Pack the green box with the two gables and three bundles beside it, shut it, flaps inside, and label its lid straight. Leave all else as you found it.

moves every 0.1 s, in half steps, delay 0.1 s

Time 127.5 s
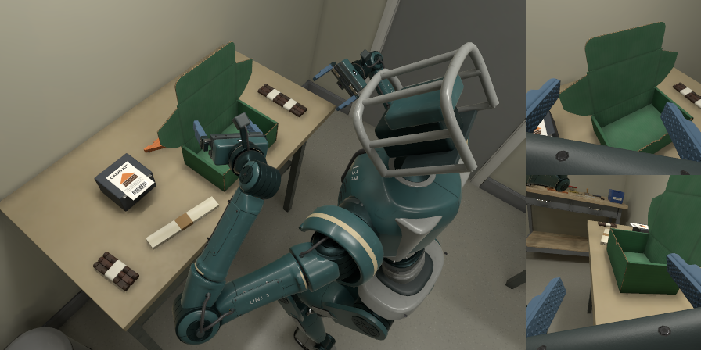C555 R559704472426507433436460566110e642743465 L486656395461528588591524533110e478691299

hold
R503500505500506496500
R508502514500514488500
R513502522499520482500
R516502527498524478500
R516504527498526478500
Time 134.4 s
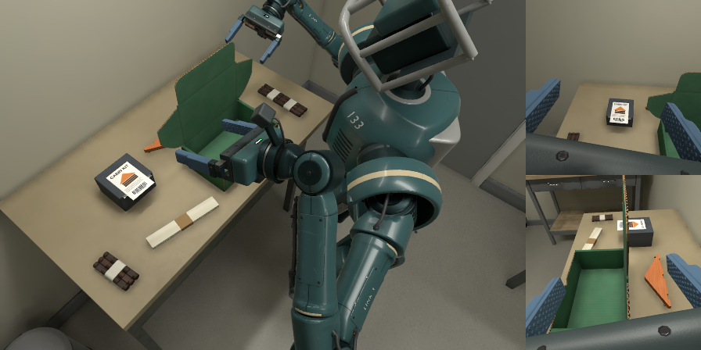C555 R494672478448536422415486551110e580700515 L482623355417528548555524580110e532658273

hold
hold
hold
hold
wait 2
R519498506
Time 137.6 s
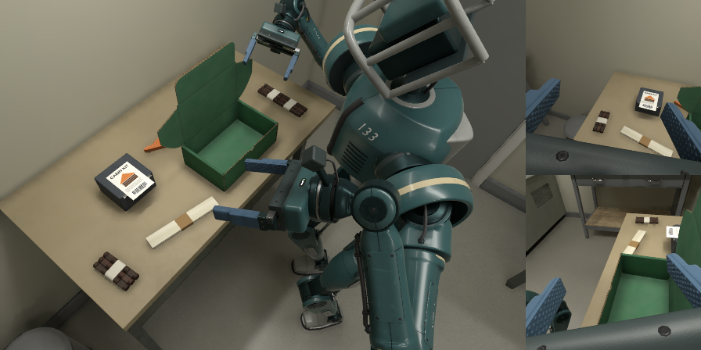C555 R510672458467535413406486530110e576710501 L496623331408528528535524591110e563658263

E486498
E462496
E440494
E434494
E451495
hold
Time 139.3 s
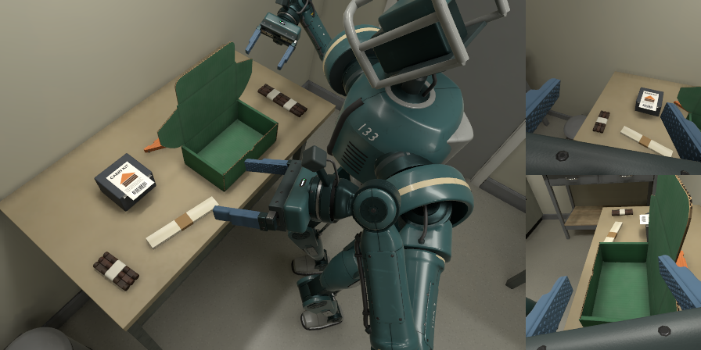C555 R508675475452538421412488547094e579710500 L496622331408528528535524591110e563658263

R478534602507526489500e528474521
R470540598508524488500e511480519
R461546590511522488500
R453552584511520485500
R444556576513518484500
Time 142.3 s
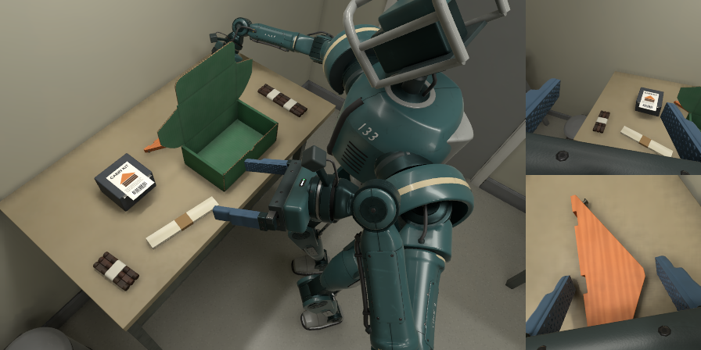C555 R465741523453579461437500577088e560694515 L496623331408528528535524591110e563658263

R500500500500500500460
R500500500500500500462
hold
hold
hold
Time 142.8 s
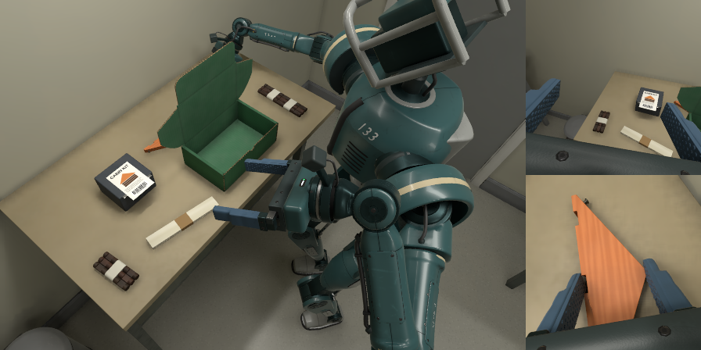C555 R465741523453579461437500577063e560694515 L496623331408528528535524591110e563658263

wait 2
R500486500
R500470500
R500456500
R499450498
R499456498
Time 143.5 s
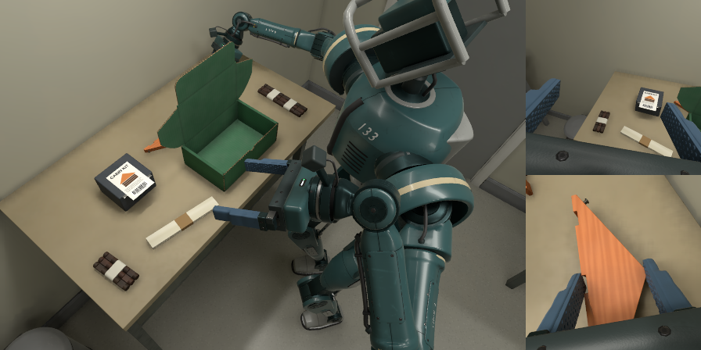C555 R465734523453579461437500578063e560692516 L496623331408528528535524591110e563658263

R500468500
R500484500
R500494500
hold
hold
R521496503500494500500
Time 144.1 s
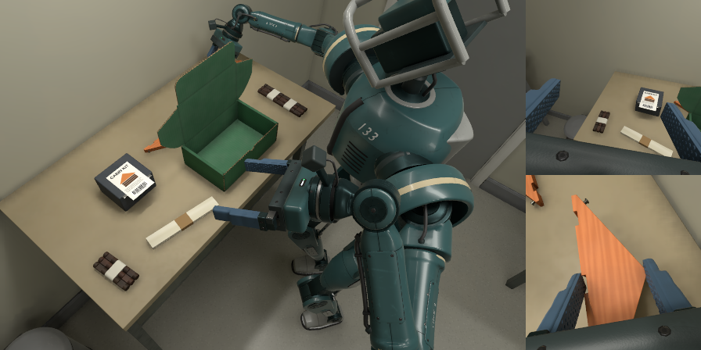C555 R465729523453579461437500578063e561689518 L496623331408528528535524591110e563658263

R546490508500488500500
R573488512500486500500e549510496
R594488513500484500500
R603490511500486500500
R606490508500490500500
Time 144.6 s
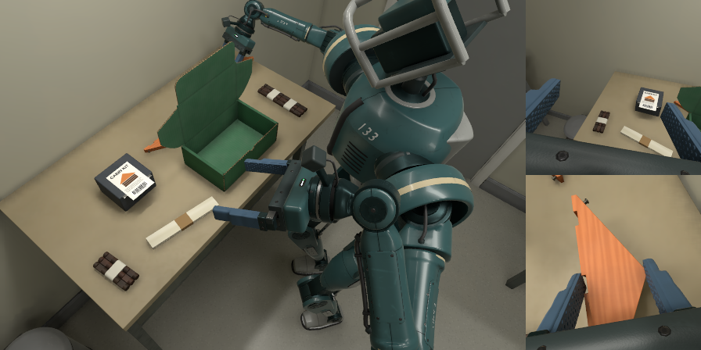C555 R479726526456579457430500571063e571691518 L496623331408528528535524591110e563658263

R608490498499492498500
R609488490499490498500
R604484475499488498500
R597480460499488498500
R585478439499486498500
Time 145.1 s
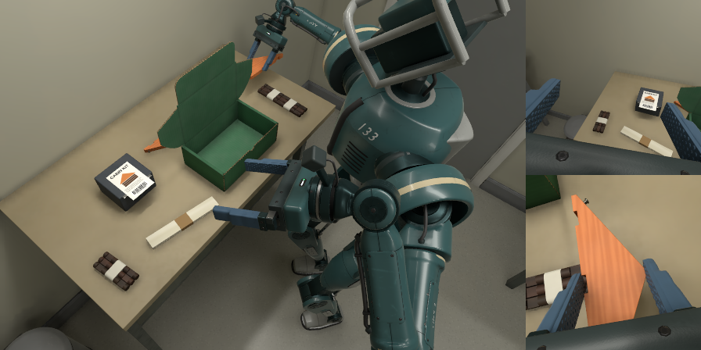C555 R508723524460579453424500565063e592694511 L496622331408528528535524591110e563658263

R568476422499486498500
R545476407499486498500
R523476397499488498500
R498480395497490500500
R478484393498492501500
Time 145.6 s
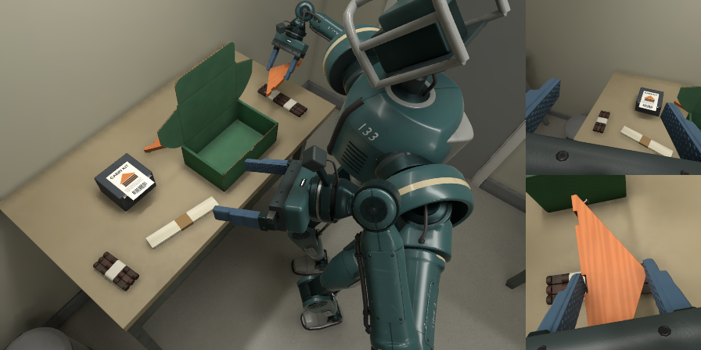C555 R523716504466579450417500556063e606696501 L496622331408528528535524591110e563658263

R464486395
R457488398497498500500
R449490405e451514520
R443492407e438512526
R436494410498504501500
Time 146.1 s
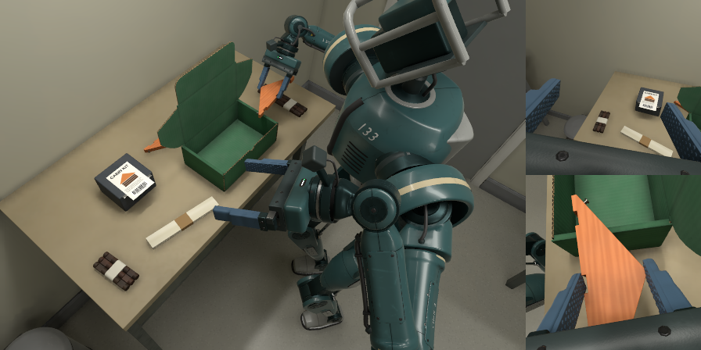C555 R514713477468579448415500553063e600699503 L496622331408528528535524591110e563658263

R431494414498506501500
R429496416498506501500
R428498417498506501500
R428498420498508501500e389492523
R431498427500508500500e390496509
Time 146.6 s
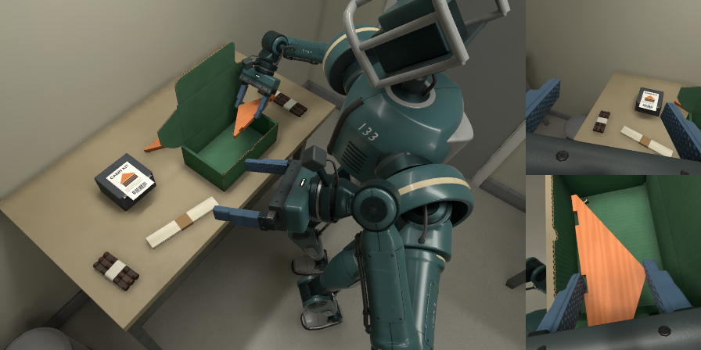C555 R494712452466579449417501556063e571697513 L496622331408528528535524591110e563658263

R446498441
R461496457500504503500
R479498478
hold
R499500498
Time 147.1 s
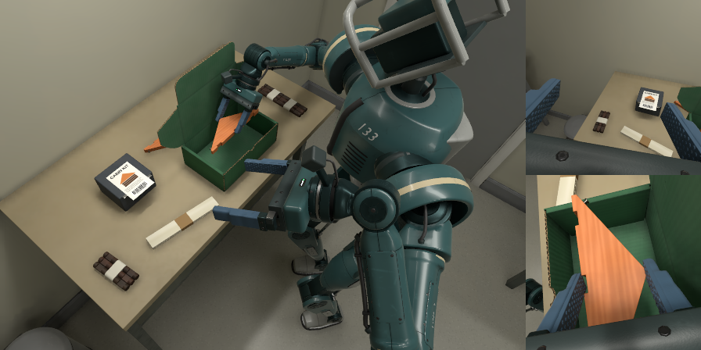C555 R484712440463579451420500559063e557698512 L496623331408528528535524591110e563658263

hold
R500502500
R500516500
R500534503
R500554503
R501566502
